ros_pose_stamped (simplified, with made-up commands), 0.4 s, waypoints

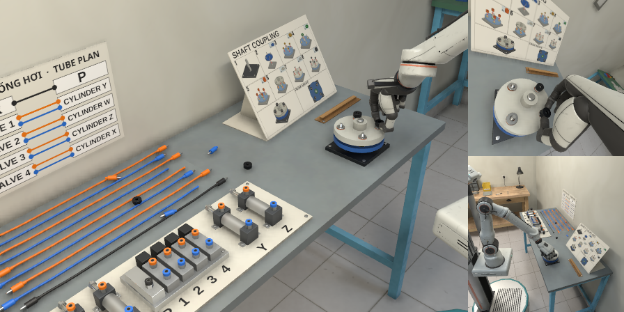R 535 30 78, 0 0 -100, 92 -40 0, 9, tips 23 44 155, 26 85 156, 9 63 99, -14 59 88, -31 57 79. Base. Camera -411 1035 880, 73 -39 -56, -50 -87 -4
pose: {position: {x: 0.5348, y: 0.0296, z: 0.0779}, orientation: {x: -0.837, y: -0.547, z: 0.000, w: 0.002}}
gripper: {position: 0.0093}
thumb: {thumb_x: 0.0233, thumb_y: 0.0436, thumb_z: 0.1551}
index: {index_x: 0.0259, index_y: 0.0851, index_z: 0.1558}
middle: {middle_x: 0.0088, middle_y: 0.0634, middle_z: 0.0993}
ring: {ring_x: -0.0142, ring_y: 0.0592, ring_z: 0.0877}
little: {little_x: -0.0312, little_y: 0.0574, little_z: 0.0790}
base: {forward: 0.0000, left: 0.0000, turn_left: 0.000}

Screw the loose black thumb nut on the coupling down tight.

pose: {position: {x: 0.5352, y: 0.0307, z: 0.0779}, orientation: {x: -0.837, y: -0.547, z: 0.001, w: 0.002}}
gripper: {position: 0.0158}
thumb: {thumb_x: 0.0172, thumb_y: 0.0404, thumb_z: 0.1548}
index: {index_x: 0.0325, index_y: 0.0887, index_z: 0.1554}
middle: {middle_x: 0.0088, middle_y: 0.0634, middle_z: 0.0985}
ring: {ring_x: -0.0143, ring_y: 0.0593, ring_z: 0.0872}
little: {little_x: -0.0308, little_y: 0.0574, little_z: 0.0790}
base: {forward: 0.0001, left: 0.0002, turn_left: 0.000}
